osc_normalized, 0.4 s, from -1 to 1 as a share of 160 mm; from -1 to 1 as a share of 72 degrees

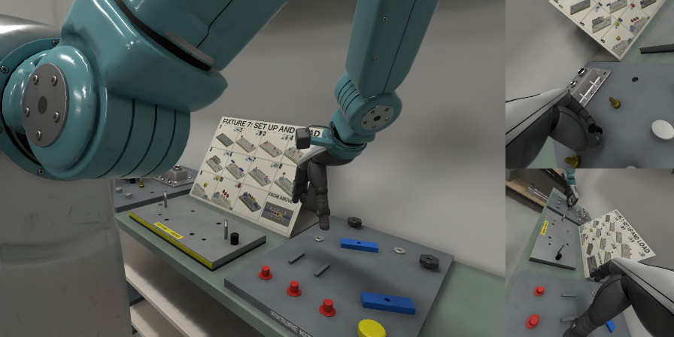R 400 -301 155, 0 0 -100, 73 68 0, 96, tips 15 -12 123, 21 106 124, 4 106 125. L 576 422 40, 1 0 -100, -89 45 0, 7, tips 15 -30 124, 15 -62 126, 6 -43 74. Base. Camera -76 -456 355, 84 49 -25, 51 -86 4

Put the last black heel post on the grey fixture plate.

[0.000, 0.000, 0.000, 0.000, 0.000, 0.000, -1.00, 0.000, 0.000, 0.000, 0.000, 0.000, 0.000, 0.000, 0.000, 0.000, -0.027, -0.007, 0.098, 0.000, 0.000, 0.000, 1.00, 0.006, -0.050, -0.016, 0.011, 0.056, -0.022, 0.001, 0.000, -0.013, 0.000, 0.000, 0.000]
